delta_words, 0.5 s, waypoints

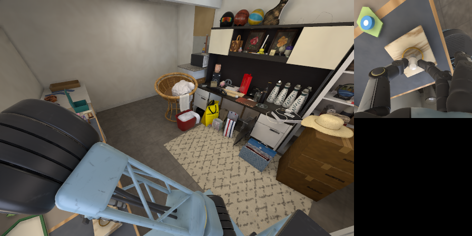R -403 804 213, 1 100 0, 99 -1 11, 20, tips 0 -23 176, 30 107 170, 0 21 178, -30 99 175. Base. Camera 893, 0 58 81, 100 0 0

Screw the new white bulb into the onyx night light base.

R left 1 up 21 ccw 5 open 17t500490500i500508495m500510500r500512493 B500500500
